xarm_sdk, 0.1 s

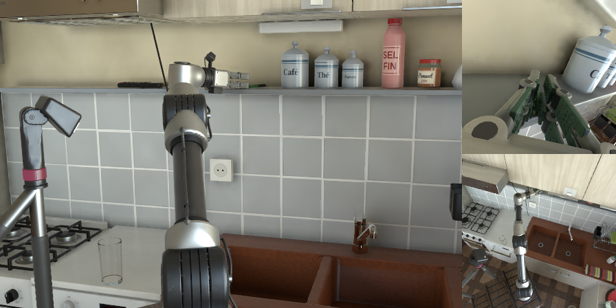R 758 617 1392, 98 18 -10, 19 -98 0, 9. Camera -125 -977 1483, 46 87 -18, 88 -47 -2
arm.set_servo_cartesian([757.5, 616.5, 1391.7, 179.2, -84.0, 11.5])
arm.set_gripper_position(69)

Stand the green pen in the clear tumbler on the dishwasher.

arm.set_servo_cartesian([736.6, 593.6, 1399.3, 179.6, -83.3, 11.4])
arm.set_gripper_position(33)
